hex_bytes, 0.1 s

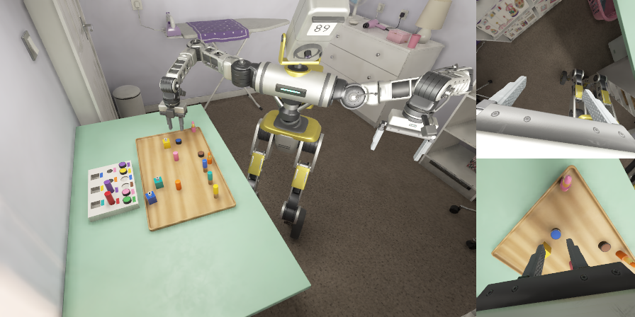R -265 685 967, 0 100 0, 99 0 -15, 42. L 489 484 589, 0 100 0, -92 0 38, 110. Base. Camera 781, 2 67 74, 100 -3 0

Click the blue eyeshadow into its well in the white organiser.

8038028068008008009DD800800800800800800000800800800
